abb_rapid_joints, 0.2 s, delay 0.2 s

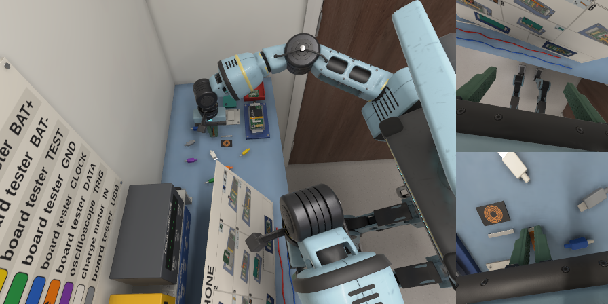R joints -40 143 47 58 121 -72 -77, 647 -401 16, 0 0 -100, 100 -4 0, 9. L joints 147 25 -88 99 -66 98 -103, 461 77 217, 0 0 -100, 0 -100 0, 110. Torso joints 327. Base. Camera 555 204 796, 5 -55 -83, -99 5 -9
T_ROB_R: MoveAbsJ [-39.8,143.4,46.9,58.2,120.6,-71.7,-76.8], vmax, fine, tool0;
T_ROB_R: g_MoveTo 9.4;
T_ROB_L: MoveAbsJ [146.7,24.9,-88.0,99.4,-66.1,98.1,-103.4], vmax, fine, tool0;
T_ROB_L: g_MoveTo 110.0;
Set_torso [326.8];
Set_base [0.0,0.0,0.0];

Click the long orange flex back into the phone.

T_ROB_R: MoveAbsJ [-32.1,137.9,45.4,68.4,118.4,-73.5,-73.1], vmax, fine, tool0;
T_ROB_R: g_MoveTo 7.3;
T_ROB_L: MoveAbsJ [146.7,24.9,-88.0,99.5,-66.1,98.1,-103.3], vmax, fine, tool0;
